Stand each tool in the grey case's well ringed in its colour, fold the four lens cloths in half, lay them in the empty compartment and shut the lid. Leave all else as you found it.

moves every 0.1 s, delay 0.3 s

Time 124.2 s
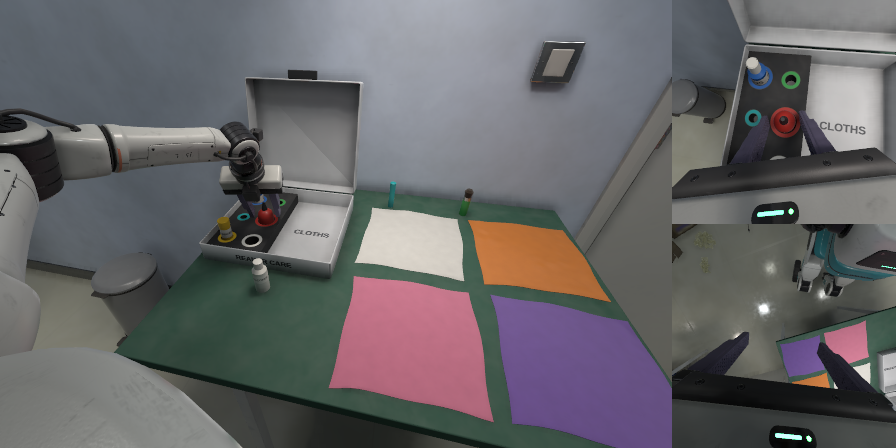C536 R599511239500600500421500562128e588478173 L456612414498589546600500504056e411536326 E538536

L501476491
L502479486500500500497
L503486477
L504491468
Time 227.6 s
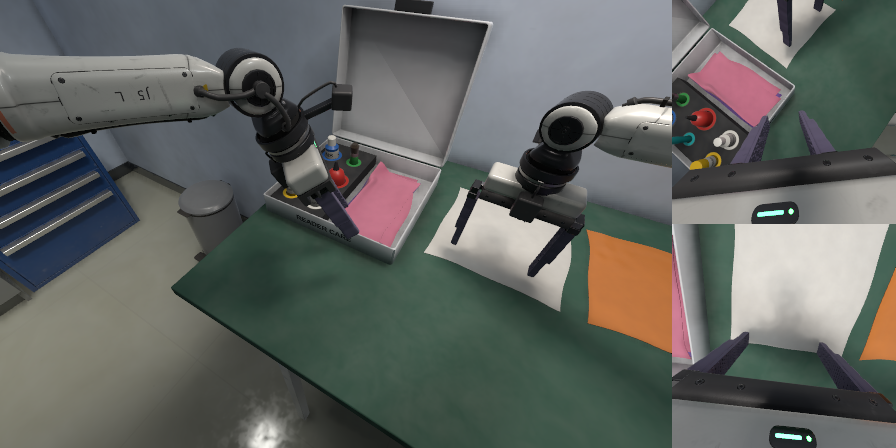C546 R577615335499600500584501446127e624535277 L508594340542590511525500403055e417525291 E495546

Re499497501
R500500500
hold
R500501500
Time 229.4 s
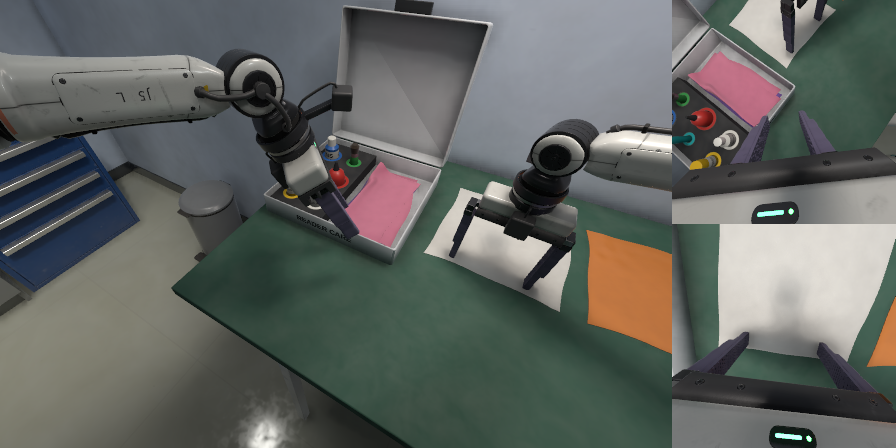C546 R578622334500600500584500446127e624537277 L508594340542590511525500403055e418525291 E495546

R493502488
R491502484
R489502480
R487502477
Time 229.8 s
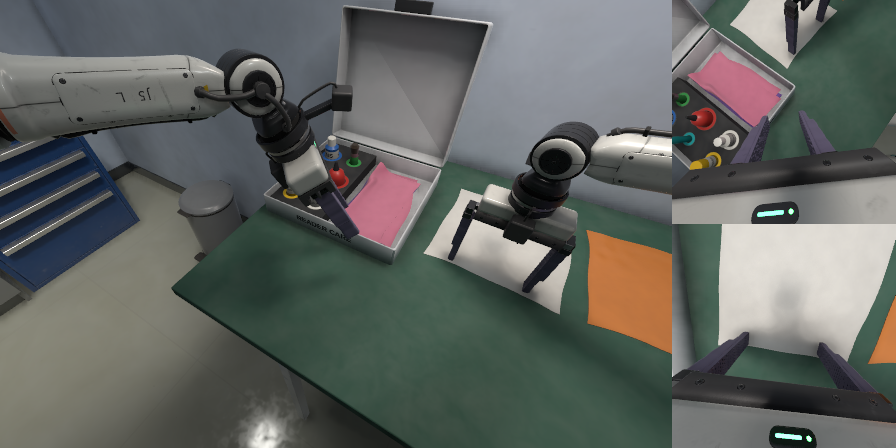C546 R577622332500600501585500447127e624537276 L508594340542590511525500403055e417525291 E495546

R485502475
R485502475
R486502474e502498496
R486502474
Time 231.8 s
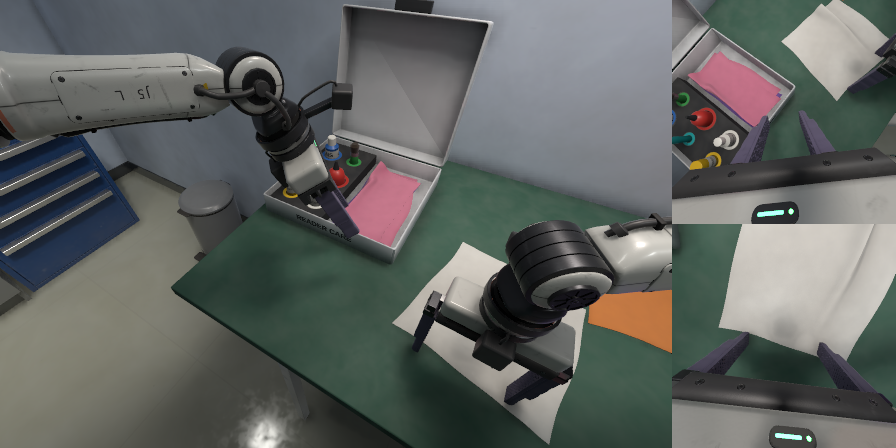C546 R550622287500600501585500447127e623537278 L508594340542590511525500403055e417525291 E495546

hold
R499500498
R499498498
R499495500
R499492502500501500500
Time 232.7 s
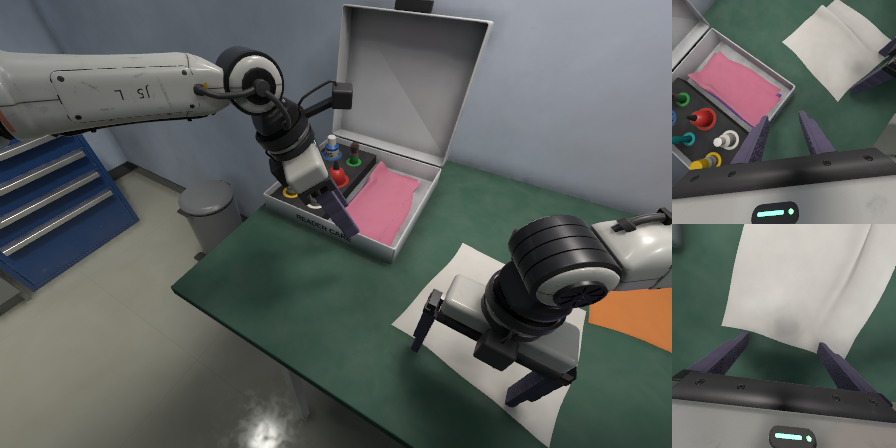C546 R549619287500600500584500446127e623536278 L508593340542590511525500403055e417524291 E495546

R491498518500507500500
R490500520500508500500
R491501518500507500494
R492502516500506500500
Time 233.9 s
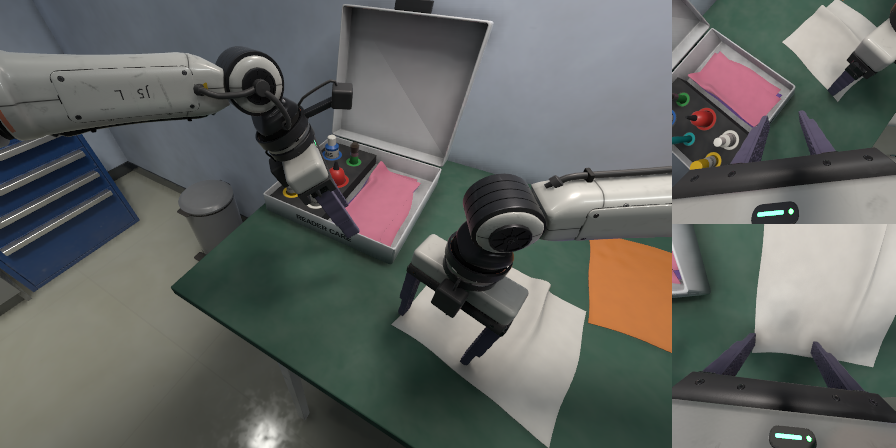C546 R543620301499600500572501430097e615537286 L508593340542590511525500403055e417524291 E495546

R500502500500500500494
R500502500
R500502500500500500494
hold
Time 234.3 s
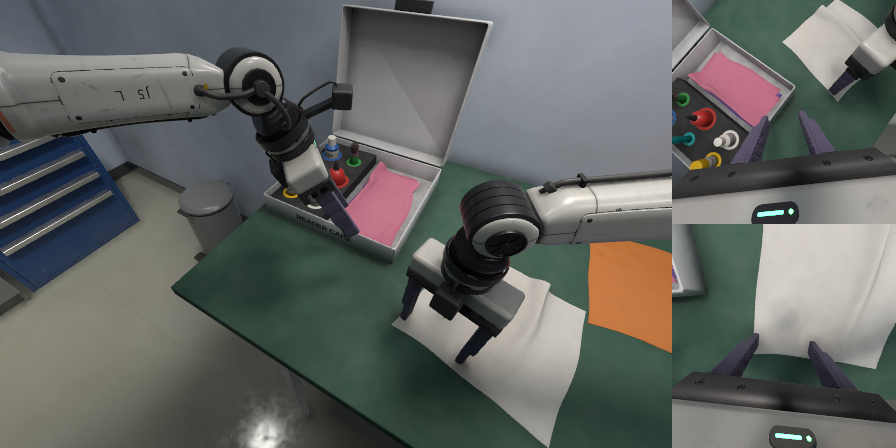C546 R543622301499600500572500430086e615537287 L508594340542590511525500403055e417525291 E495546

R500502500500500500494
hold
R500502500500500500494
hold
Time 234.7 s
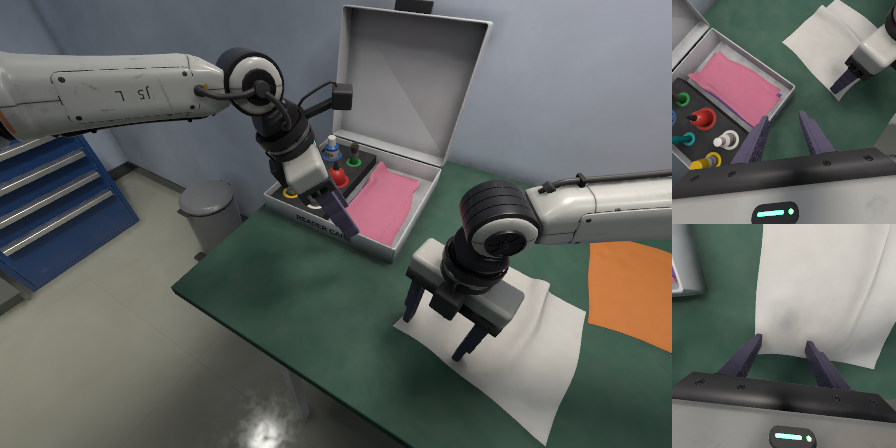C546 R543622301500600500572500431075e614537287 L508594340542590511525500403055e417525291 E495546

R499502499500500500494
R499502498500499500500
R497502496500497500494
R495502494500496500500
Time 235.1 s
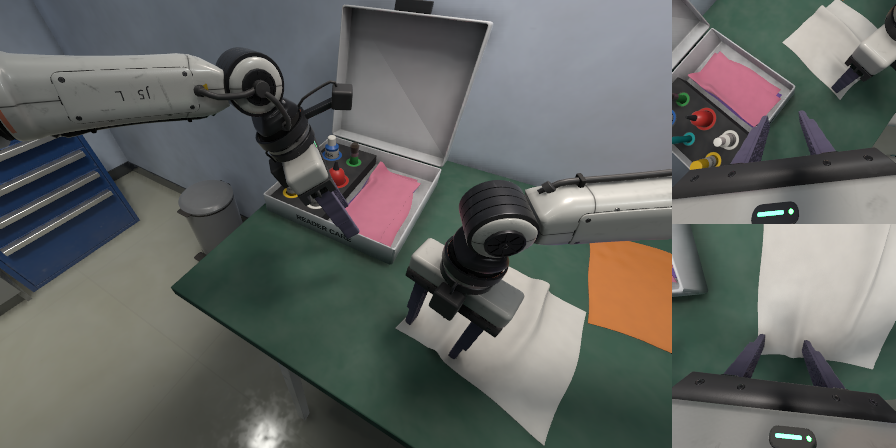C546 R542622301500600500572500431064e614537287 L508594340542590511525500403055e417525291 E495546

R494502492500495501494
R493502491499494501500
R493502491499494501497
R493502491500494500500
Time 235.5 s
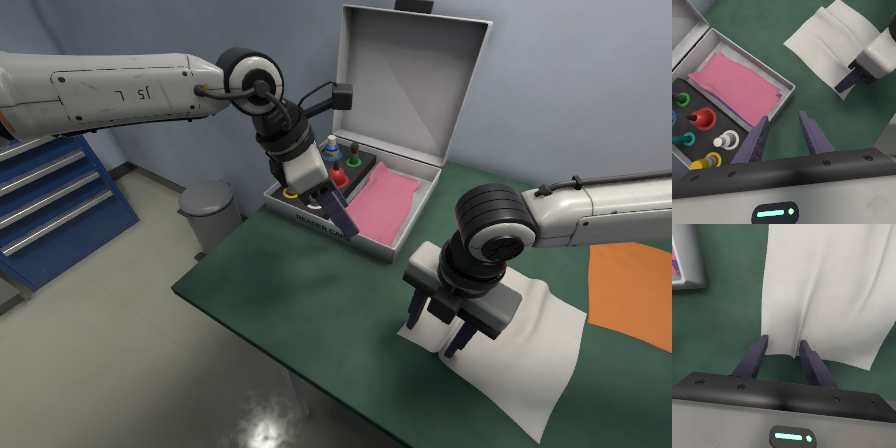C546 R541622300500600501575500434052e613537288 L508594340542590511525500403055e417525291 E495546

R493502491500494500500
R493502491499494501500
R493502491499494501500
R494502492499495501500
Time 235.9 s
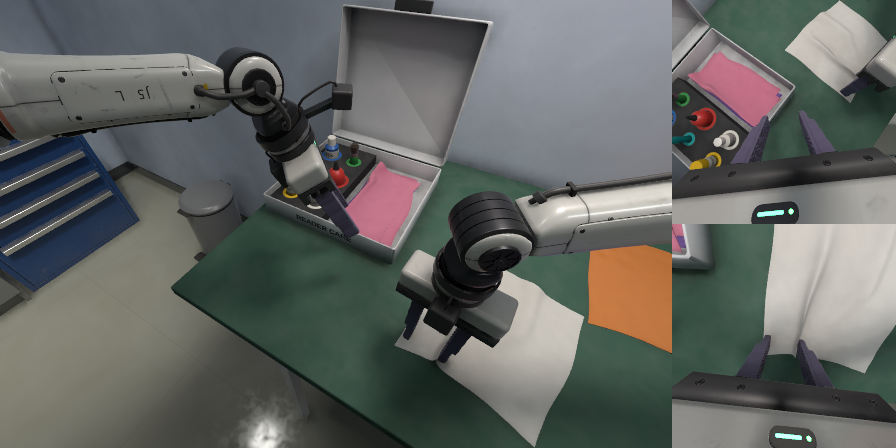C546 R539622297500600501581500441049e612537289 L508594340542590511525500403055e417525291 E495546

R496502494499497501500
R497502495499498501500
hold
hold
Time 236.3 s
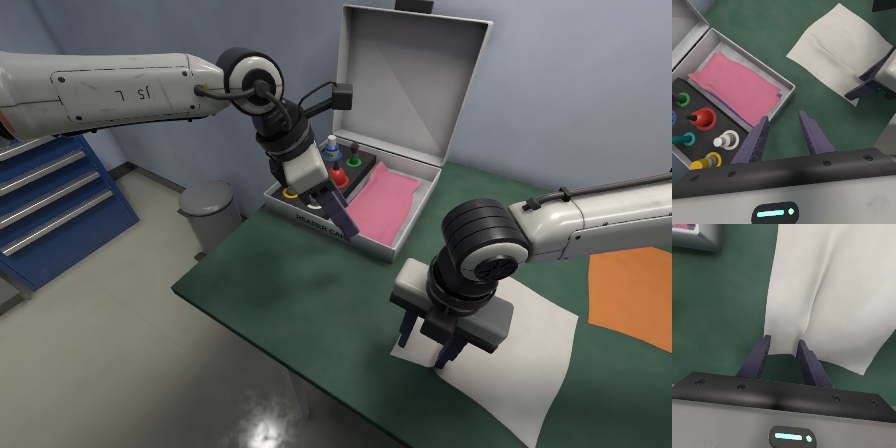C546 R537622294500600501585500447049e610537290 L508594340542590511525500403055e417525291 E495546

hold
hold
R499502497500500500523
hold
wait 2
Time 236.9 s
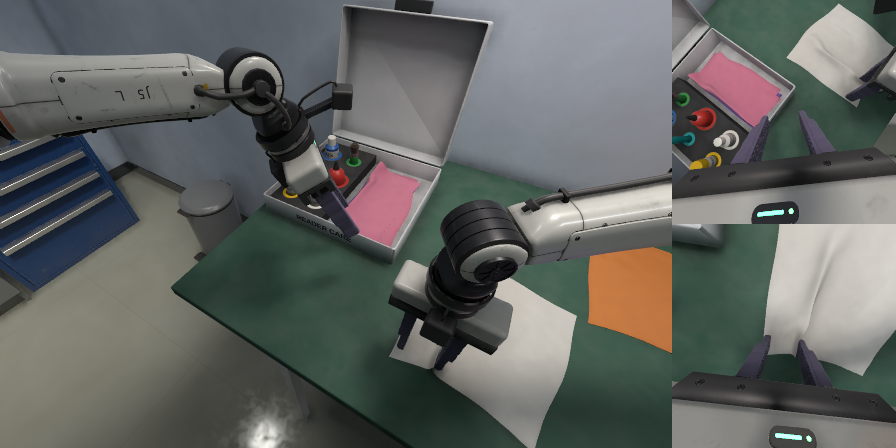C546 R536622294500600500586500448049e610537291 L508594340542590511525500403055e417525291 E495546

hold
hold
hold
hold
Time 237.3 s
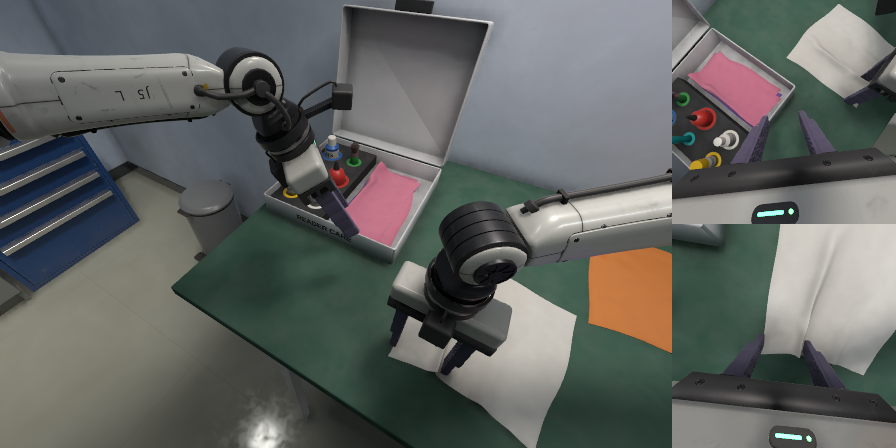C546 R536622294500600501586501448072e609537291 L508594340542590511525500403055e417525291 E495546

R501500498
R501497498
R500490499
R500484501
R502483500500501500500 L501500499500501500500
R504484500500504500500 L502501497500502500500
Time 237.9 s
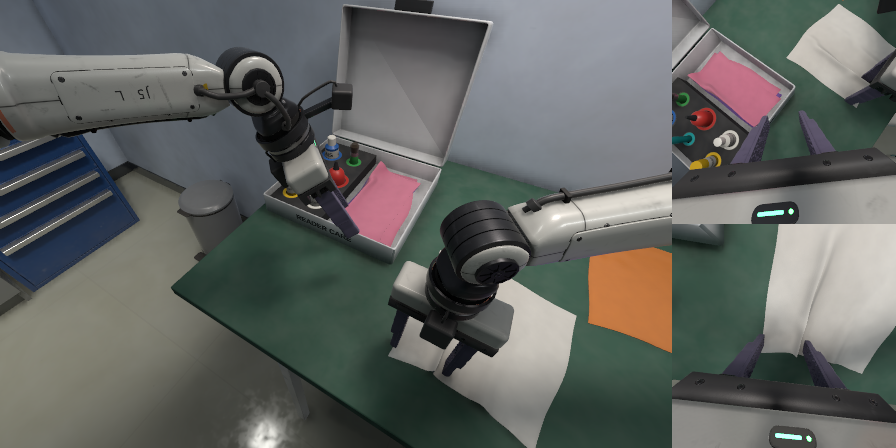C546 R536621293500600500586500448072e609537291 L508594340542590511525500403055e417525291 E495546

R508487500500508499500 L504503494500504501500
R511491499500511498497 L506503491500505501500
R515495499500514497500e509494493 L509504489500507500500
R517497498500516497500e508495492 L509504488500508500500
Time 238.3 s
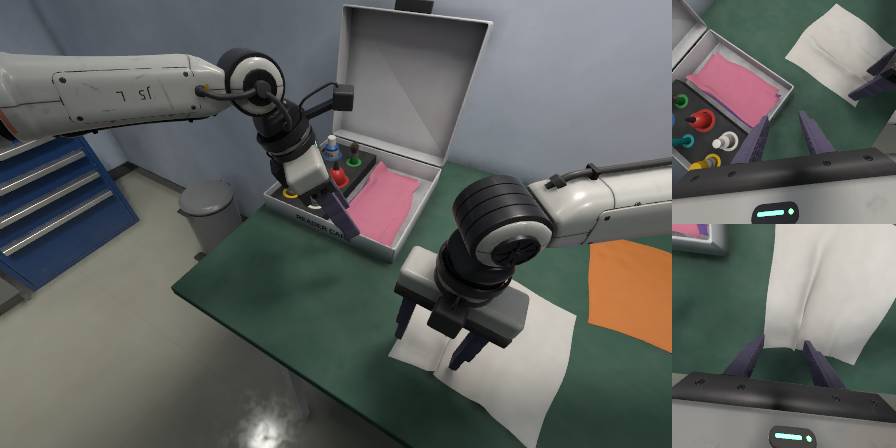C546 R537614293500600501583501445072e611534289 L508594339543590510523500403055e418525291 E495546

R517498498500516497500e511497491 L509505487500508500500
R517499498501516497500 L510505486500508500500
R517499498501516497500 L510504487500508501500
R517498498500517497496 L509504487500508501500
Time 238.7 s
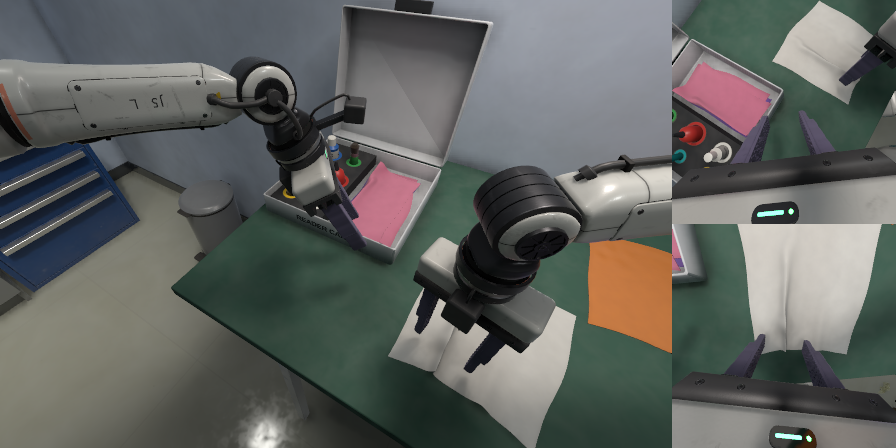C546 R544611292504600500569498428069e615532286 L512596334543590505512500401055e419526292 E495546

R517498499500517498500 L509505487500508500500
R517498499501516498500 L509505487500508500500
R517498498501516497500 L509504488500507500500
R517498498500516497500 L509504487500507500500
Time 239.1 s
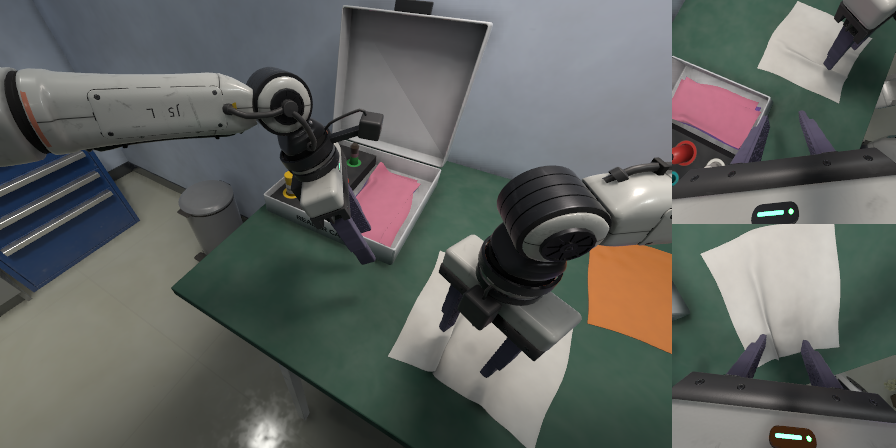C546 R551611292507600500549496413065e619532282 L516598328542591500500500400055e422527293 E495546

R517498498500516497500 L509504487500508500500
R517498498500516497496 L509504487500508501500
R517498498501517497500 L509505487500508501500
R517498498501517497495 L509505487500508500500
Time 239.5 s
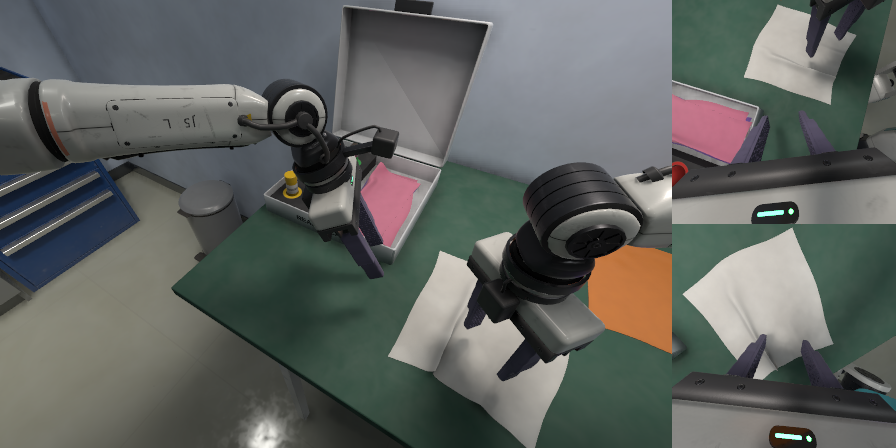C546 R559610291511599498526496404065e624532277 L520600323542591496488501401055e424529293 E495546

R517498498500516497500 L509504487500508500500
R517498498500516497500 L509504487500508500500
R517498498501516497500 L509505488500508501500
R516498498501516497500 L509505487500508501500
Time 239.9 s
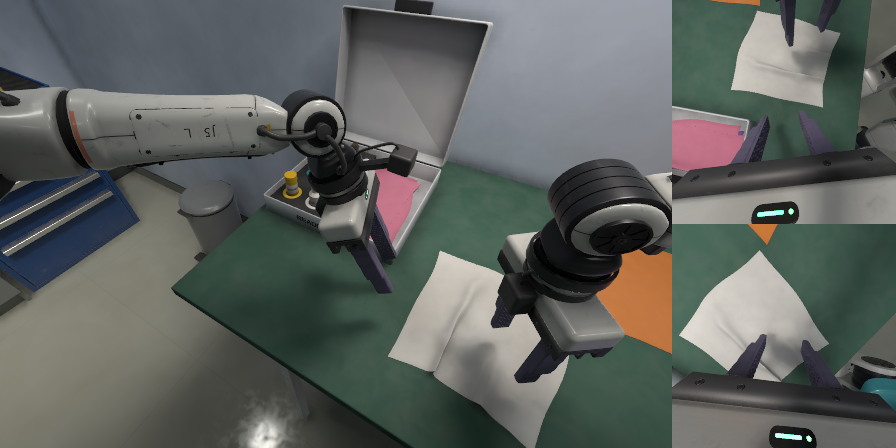C546 R566609290514599496500496400065e628533271 L524602317541591491476501403055e428531294 E495546

R517498498500516498497 L509504487500508500500
R517498498500517498496 L509504487500508500500
R517498497500517497500 L508504488500507500500
R516498498501516497500 L509504488500507500500
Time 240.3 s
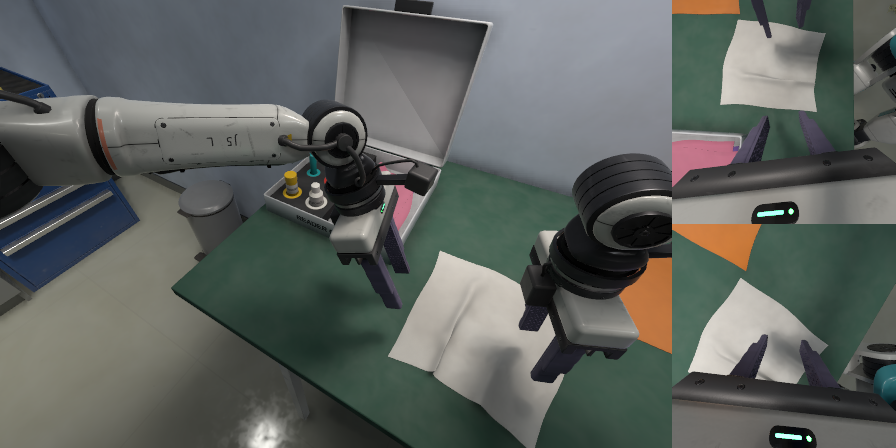C546 R574608289517598493476497403057e631534266 L528604311538591486464500407055e432532295 E495546

R514498498501514497500 L508506488500507500500
R513499498500512498500 L508508489499507501500e512503501
R509499499500509499500 L507512490500505501500e512502501
R506500499500505499500 L507515492500503500500
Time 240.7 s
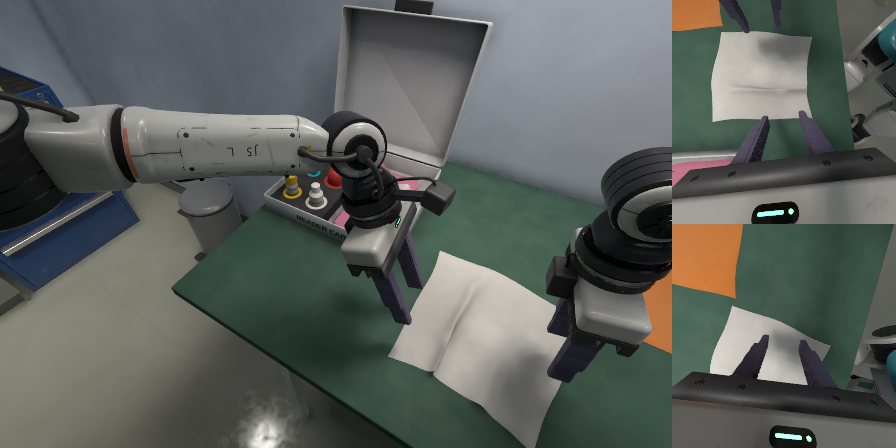C546 R581607288518598490452499412056e634535259 L532606306536591482454501411055e436534296 E495546

R502500500500502499500 L506517493500502500500
L505518495500502500500
R500500500 L505518495
L504516496500501500500
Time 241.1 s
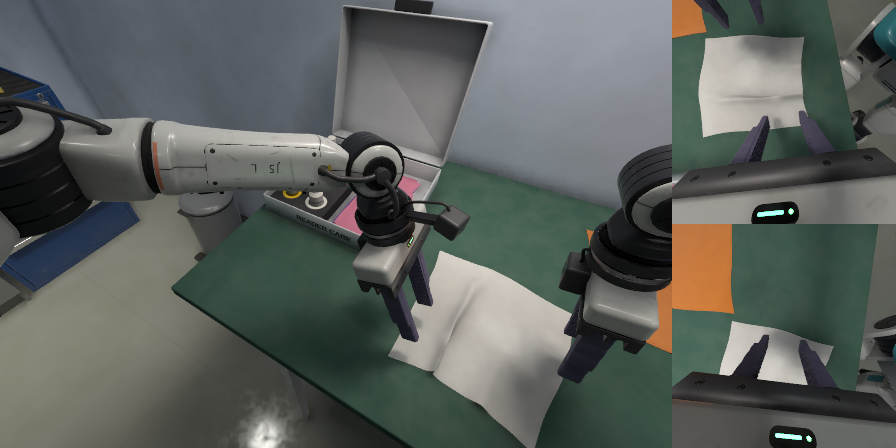C546 R584607287518598488443500418056e635535256 L535611302534592479448500415055e440536296 E495546

L503513497
L502510498
L500506499
L500504500
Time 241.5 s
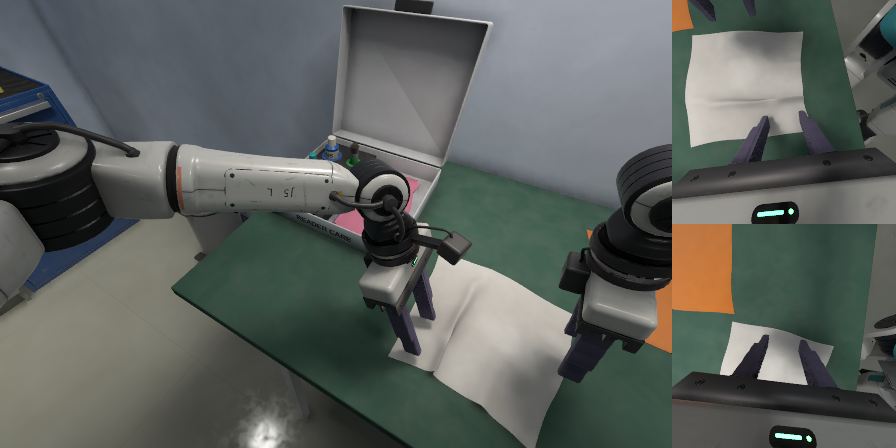C546 R584607287518597488442500418056e635535256 L537619300534592478446499416055e443540296 E495546

hold
L500502501
hold
hold
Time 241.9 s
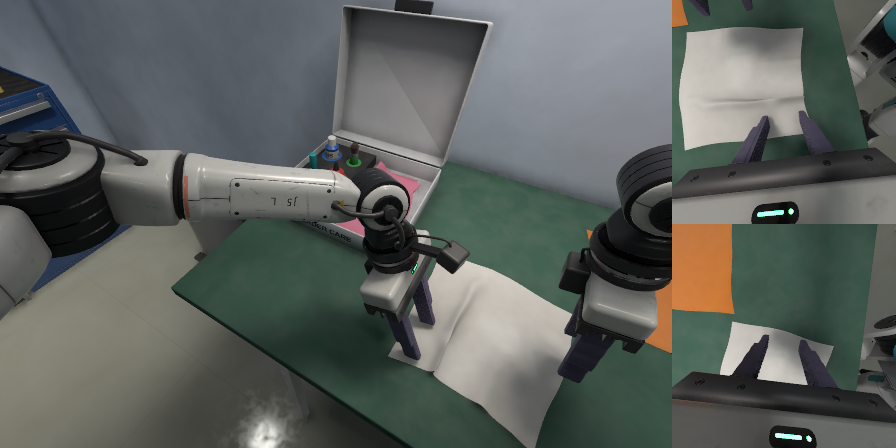C546 R584607287519597488442500418056e635535256 L537621299534592478446500416055e444542296 E495546

L499502501500501500500
L498502502
L496502503500501500500
L494502504500501500500
L492502505500502500500
L491502506500502501500
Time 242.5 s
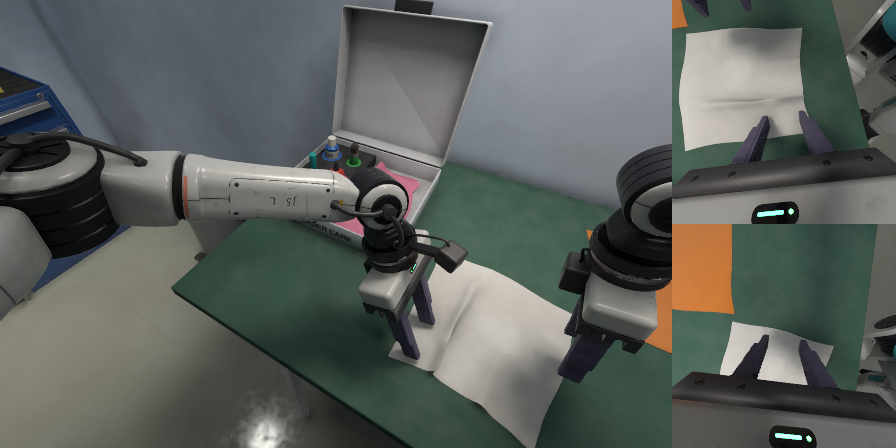C546 R584607287518597488442500418056e635535256 L537621299534591478445500417055e443542296 E495546

L490502506500502501500
L490502505501502501500
L491502505501502501500
L492502504500502501500
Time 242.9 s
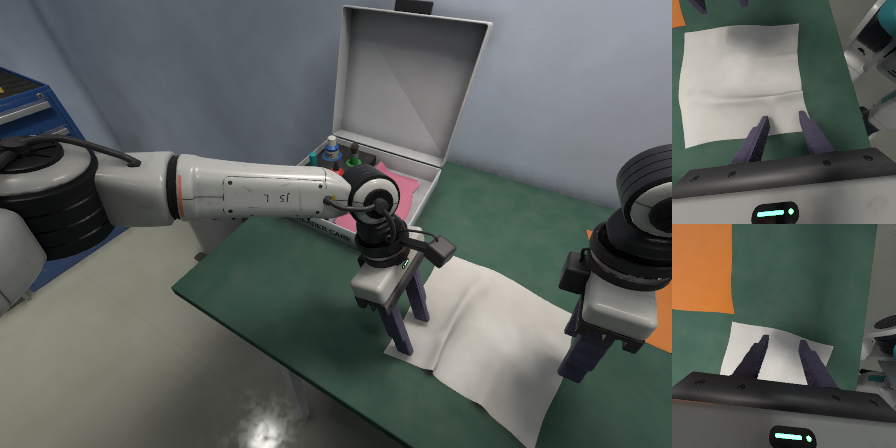C546 R584607287518597488442500418056e635535256 L535621301534591476443500418055e442543296 E495546

L493502504
hold
L496502502
hold
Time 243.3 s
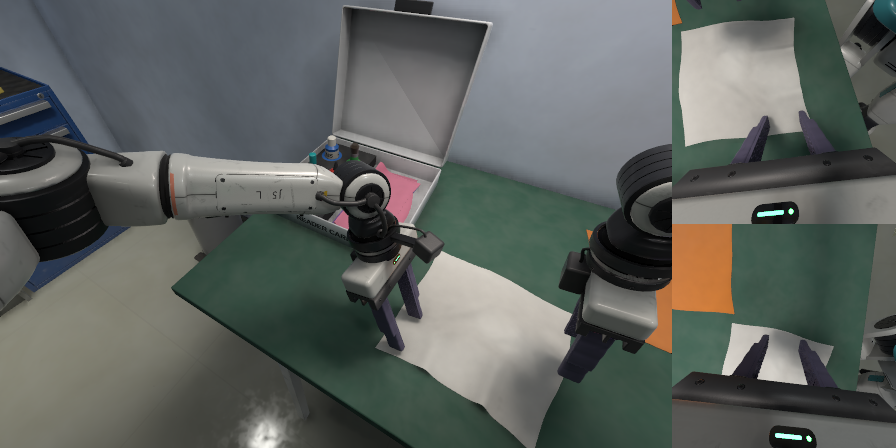C546 R584607287518597488442500418056e635535256 L532621302533591476440500420055e440543296 E495546

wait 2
L498501501
L498499501
L498495501
L499492501
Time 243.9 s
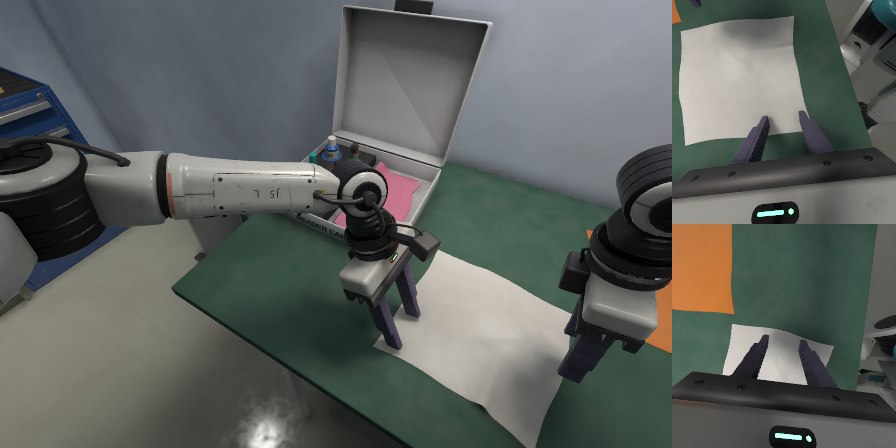C546 R584607287518597488442500418056e635535256 L531621303533591475440500420055e439543296 E495546

R500501500 L502490502
R500504501 L505490505
R499507501500501500500 L510493510501500501500
R499510501e500497501 L514497516
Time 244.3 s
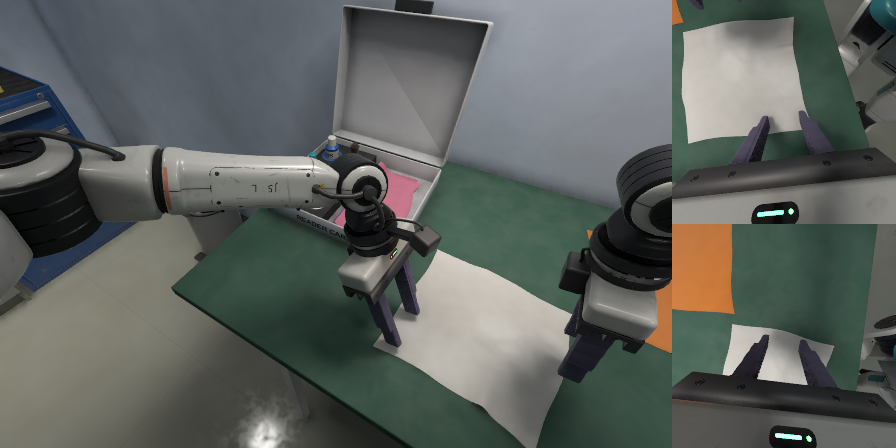C546 R584607287518597488442500418056e635535256 L531619303532591476440500420055e439542296 E495546

R499512502500501501500 L517499519501500501500
R499513503 L518500521
R499514502501500501500 L518501520501500501500
R499513501501500501500 L516502518
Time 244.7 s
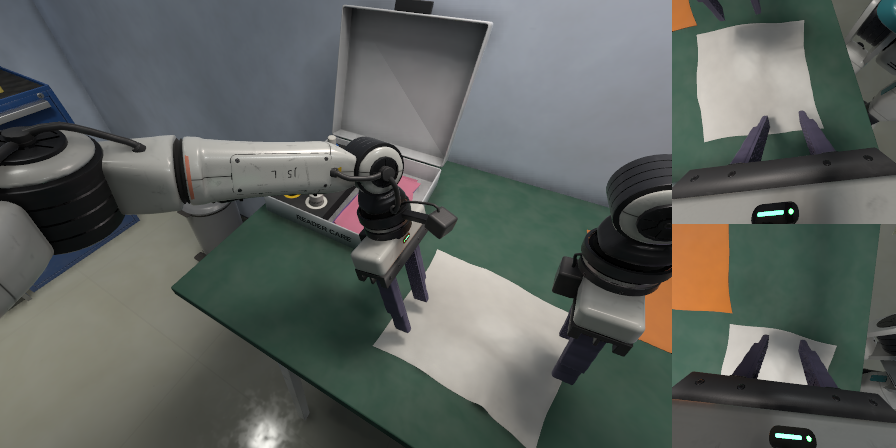C546 R584610288518597487442500419056e635535257 L535616309531592476440500420055e444541296 E495546

R499512500 L511504512501499501500
R499511501 L506506507
R500509501500501500500 L503507504
R500507500 L501507502
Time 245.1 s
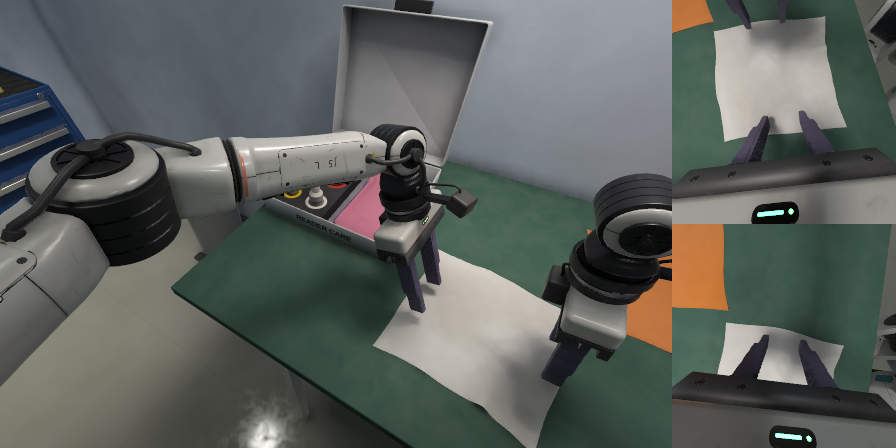C546 R584616289517598488441500419056e635536258 L543616317530593477440499420055e457543295 E495546

R500506500 L500507500
R500505500 L500506500
R500505500 L500504500
R500504500 L500503500
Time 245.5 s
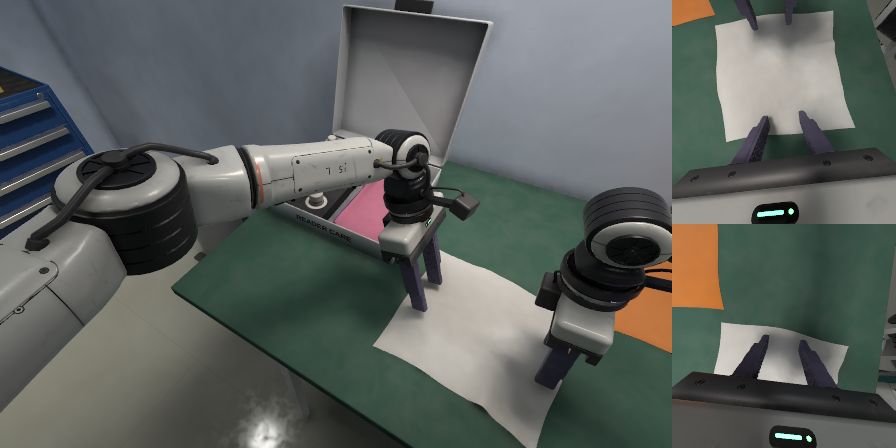C546 R583620289517598488441500420056e634537259 L544619318530593478441499419055e461544294 E495546

hold
R500502500500500500497 L500502500
hold
hold
hold
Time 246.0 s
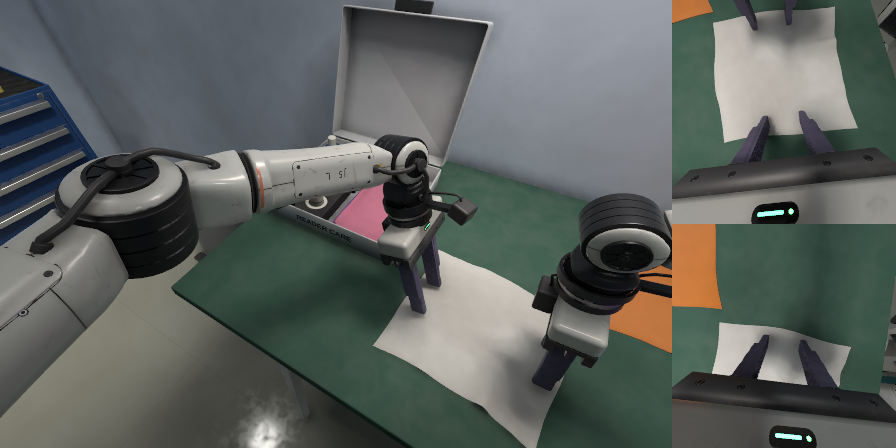C546 R584621289517598488441500420056e634537259 L544621318530593478441500419055e461546294 E495546

hold
hold
R500502500500500500494 L500502500500500500494
hold
R500502500500500500496
